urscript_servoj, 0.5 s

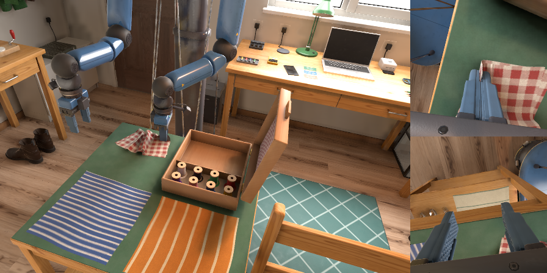R joints 0 9 88 -1 -97 -90, 481 -232 871, 0 0 -100, -100 0 0, 60. L joints -29 -3 88 1 -85 -51, 357 39 797, 0 0 -100, 99 17 0, 2. Torso joints 781. Base. Camera 1122 377 1465, -77 -17 -62, -28 96 8
servoj([0.0002, 0.1514, 1.5361, -0.0123, -1.6987, -1.5749]) # right
rq_move(94) # right
servoj([-0.5090, -0.0603, 1.5391, 0.0236, -1.4790, -0.8972]) # left
rq_move(249) # left
set_torso([0.781])
set_base([0.000, 0.000, 0.0000])

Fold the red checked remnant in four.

servoj([-0.4419, -0.1092, 1.5950, 0.0194, -1.4884, -1.0600]) # left
rq_move(247) # left
set_base([0.000, 0.000, -0.0001])
